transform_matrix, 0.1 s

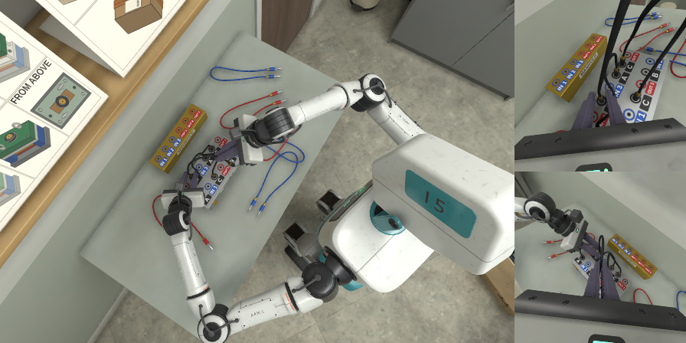R 508 216 276, 35 54 -76, 84 -55 0, 5. L 579 328 98, 55 -43 -72, -62 -79 -1, 25. Base. Camera 255 284 1085, 17 -15 -97, -66 -75 0
right matrix: 0.417 0.837 0.353 0.508 0.641 -0.547 0.539 0.216 0.644 0.001 -0.765 0.276; gripper: 0.005
left matrix: 0.564 -0.617 0.549 0.579 -0.447 -0.787 -0.425 0.328 0.694 -0.006 -0.720 0.098; gripper: 0.025
base: 0.000 0.000 0.000

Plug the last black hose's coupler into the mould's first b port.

right matrix: 0.417 0.837 0.353 0.508 0.640 -0.547 0.540 0.216 0.646 0.001 -0.764 0.276; gripper: 0.000
left matrix: 0.564 -0.618 0.548 0.574 -0.448 -0.786 -0.426 0.331 0.694 -0.005 -0.720 0.105
